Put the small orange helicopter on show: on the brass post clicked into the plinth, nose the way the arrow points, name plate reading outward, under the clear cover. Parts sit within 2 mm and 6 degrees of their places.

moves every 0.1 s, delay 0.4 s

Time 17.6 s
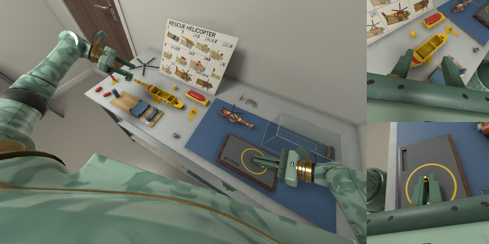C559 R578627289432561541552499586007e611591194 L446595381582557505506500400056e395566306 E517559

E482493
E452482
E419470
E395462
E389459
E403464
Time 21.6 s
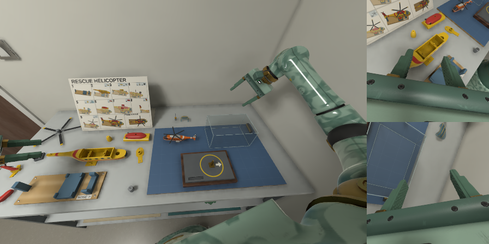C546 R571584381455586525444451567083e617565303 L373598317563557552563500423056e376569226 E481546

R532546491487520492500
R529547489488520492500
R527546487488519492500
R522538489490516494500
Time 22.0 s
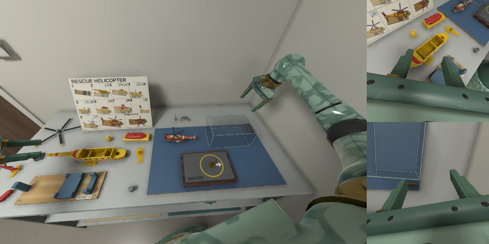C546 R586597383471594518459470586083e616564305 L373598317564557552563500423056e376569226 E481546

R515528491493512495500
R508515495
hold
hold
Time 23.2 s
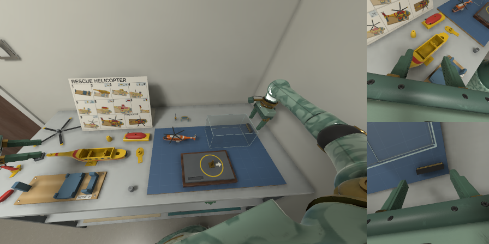C546 R605627377491600499499500600083e613569305 L373598317564557552563500423056e376569226 E481546

R499513499
hold
R500502500
hold
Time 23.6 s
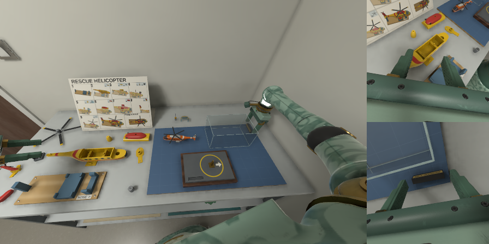C546 R603636378490599499498501600083e609573307 L373598317564557552563500423056e376569226 E481546

R500500499500500500460
R500500499500500500460
R500500500500500500460
R500499500500500500490
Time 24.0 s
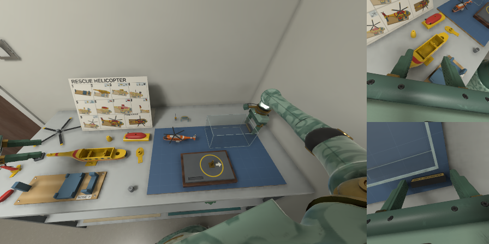C546 R603638378490599500498500600083e609574306 L373598317564557552563500423056e376569226 E481546

R500499500500500500490
R500500499500500500490
hold
R500499500
hold
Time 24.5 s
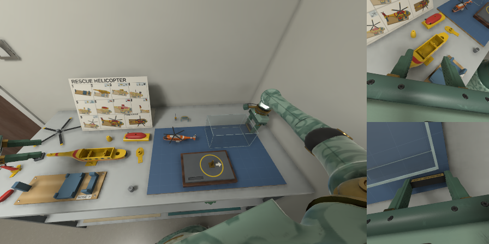C546 R603638378490599500498500600063e608574306 L373598317564557552563500423056e376569226 E481546

hold
hold
R500487499
R500473499
R501460500
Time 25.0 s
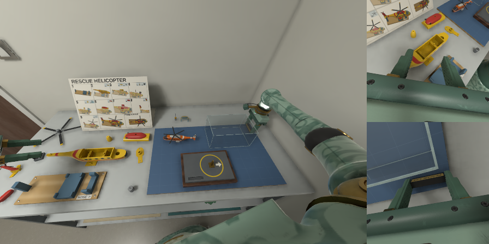C546 R603638378490599500498500600063e608574306 L373598317564557552563500423056e376569226 E481546

R500453500
R500449500
R500448499
R500448500e504482504
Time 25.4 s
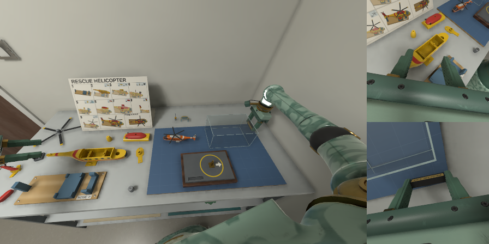C546 R603633378490600500498500600063e611572306 L373598317564557552563500423056e376569226 E481546

R500450500e501483506
R500458500
R501468500
R501482500
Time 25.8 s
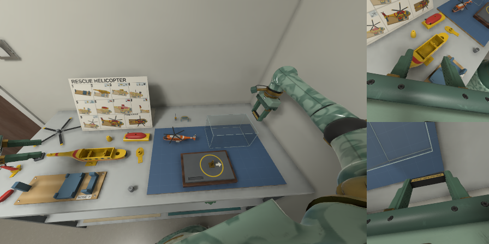C546 R603610378490600500498500600063e615564306 L373598317564557552563500423056e376569226 E481546

hold
hold
hold
B497499505
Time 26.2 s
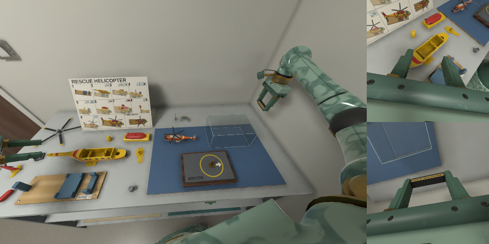C546 R603594378490599500498500600063e616558308 L373598317564557552563500423056e376569226 E481546

B488495518
B476490536
B466486551
B460483559
B460483560
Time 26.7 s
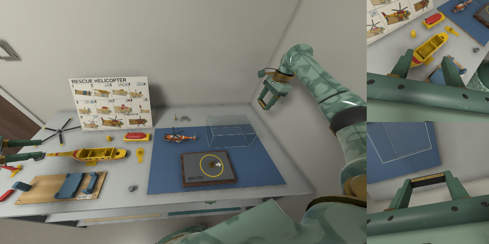C546 R603594378490599500498500600063e615557308 L373598317564557552563500423056e376569225 E481546

B465485553
B474489539
B486495520
hold
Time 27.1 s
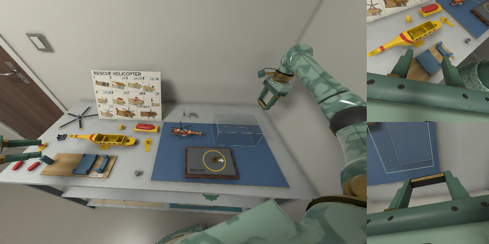C546 R603594378490599500498500600063e616557309 L373598317564557552563500423056e376569226 E481546

hold
hold
hold
hold
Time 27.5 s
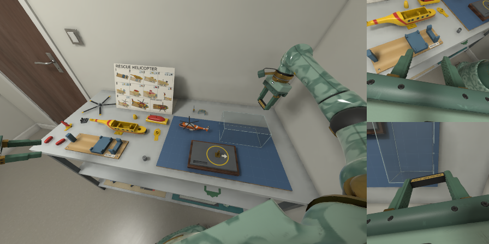C545 R603594379490599500498500600063e615557309 L373598317563557552563500423056e376569227 E481546

hold
R492501495500493500500
R483502489500486500500
R473504483500480500500
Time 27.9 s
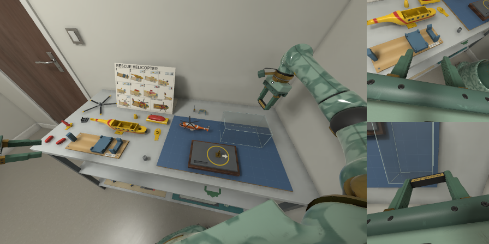C546 R603594378490599500498500600063e616557308 L373598317564557552563500423056e376569226 E481546

R464506478499477501500
R458508474499476501500
R456509472499477501500e500509496
R455510472499478501500e497511499
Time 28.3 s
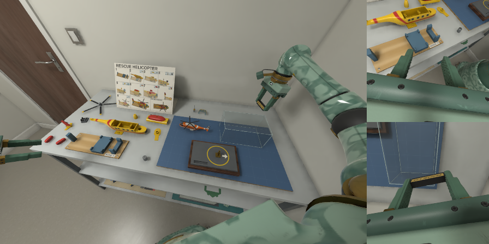C546 R600594376490600499488500599063e616557307 L373598317564557552563500423056e376569226 E481546

R455510472499478501500e494512502
R455511473499479500500e491512504
R455512473499479500500e488513506
R455513473499480501500e486515507
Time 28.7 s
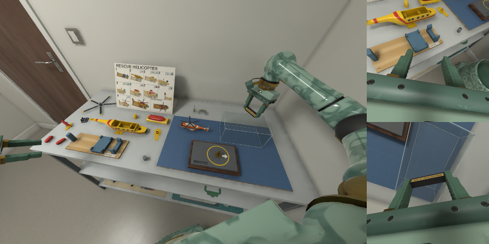C546 R583598366491600496456500590063e618560305 L373598317564557552563500423056e376569226 E481546

R456514473499480501500e483517507
R457515473499480501500e480518508
R458516474500480501500e478519508
R458519474500481501500e475522507
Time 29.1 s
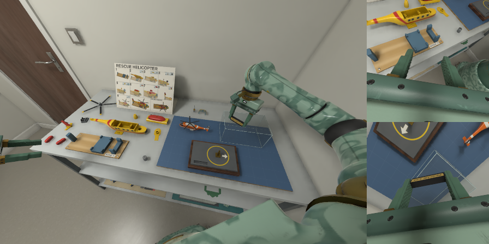C546 R564602355493600493431501572063e615565306 L373598317564557552563500423056e376569226 E481546

R459521475500481500500e472524505
R463527477500482500500
R468531480500484501500
R475530484500488501500
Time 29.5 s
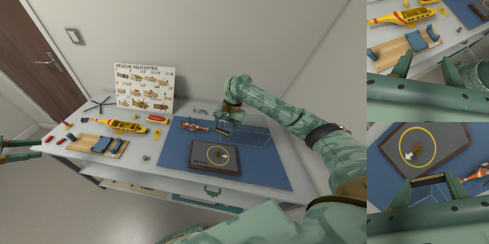C546 R546609344495599490413501549063e607572309 L373598317564557552563500423056e376569226 E481546

R483524489500491501500
R492513495e490514493
R498504498
hold
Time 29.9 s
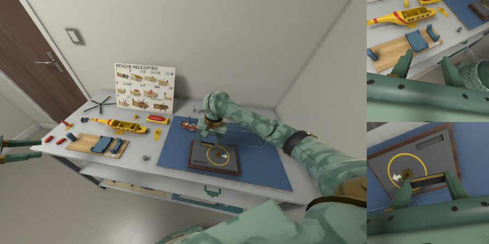C546 R530620334498599489403501525063e595583310 L373598317563557552563500423056e376569226 E481546

hold
R498502488
R496505476501500499500
R496507473
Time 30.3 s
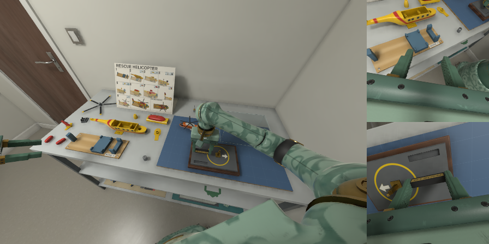C546 R526627331498599489401500517063e590589307 L373598317564557552563500423056e376569226 E481546

R497508479
R498508488
R500508496e498508492
R500507499
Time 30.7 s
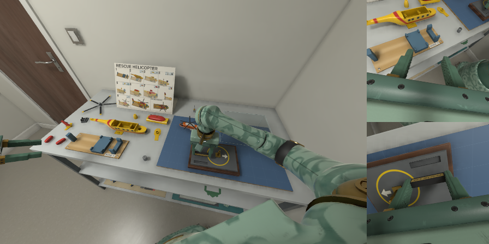C546 R525628327499599490401500517063e591590306 L373598317564557552563500423056e376569226 E481546

R500506500
R500504500
hold
hold
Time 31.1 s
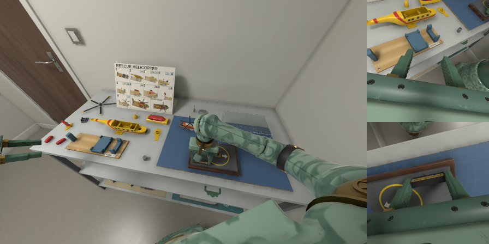C546 R524631321499599490401501517063e591593303 L373598317564557552563500423056e376569226 E481546

R500500499500500500518
hold
hold
hold
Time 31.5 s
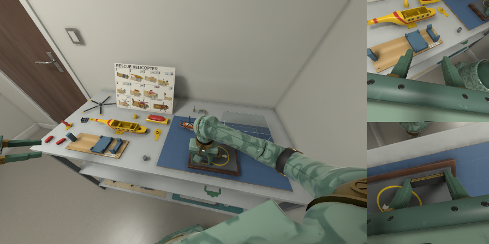C546 R524633321499599490401501517063e591594302 L373598317564557552563500423056e376569226 E481546

R501496500
R501490501
R500480502
R500469504
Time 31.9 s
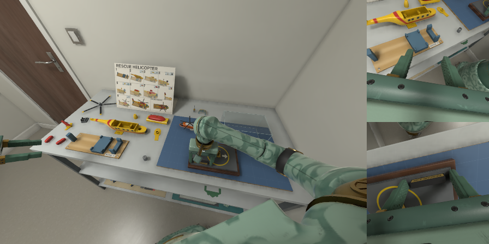C546 R524633321499599490401500517081e591594301 L373598317564557552563500423056e376569226 E481546

R497468503504499501497e505473522
R491475501511498502497e501485513
R487486501519497504500
R485495505526495506500
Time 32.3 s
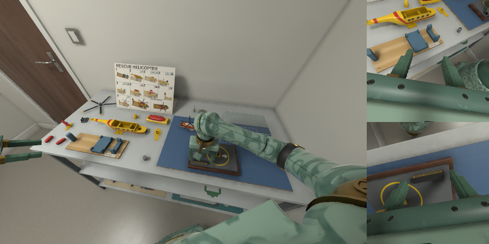C546 R524627322499599490401500517081e592591304 L373598317564557552563500423056e376569226 E481546

R487500510530494506500
R490500515532493505497
R493499518532493504495
R494498521532493504500
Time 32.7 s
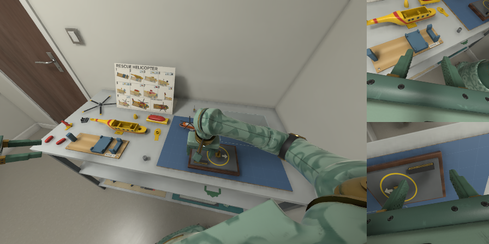C546 R520619323495599510401493513081e592585310 L373598317564557552563500423056e376569226 E481546

R496496526533491502497
R498496533534489499500e521485502
R500497541529486495496e521476512
R503499549522484490500e518470518
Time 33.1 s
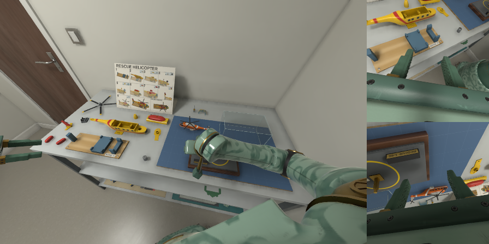C546 R516619329485585551401484498073e592595300 L373598317564557552563500423056e376569226 E481546

R505502553511481484497e514465523
R507505553498479480500e509459527
R508507547488479478500
R507506539481479479500
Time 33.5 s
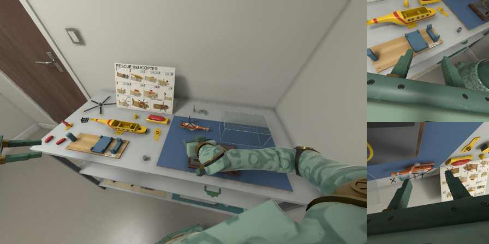C546 R515617344476557578403493475066e599590300 L373598317564557552563500423056e376569226 E481546

R506506531478478481500
R504504526477478483500
R503504522476477484497
R501503519476476485500
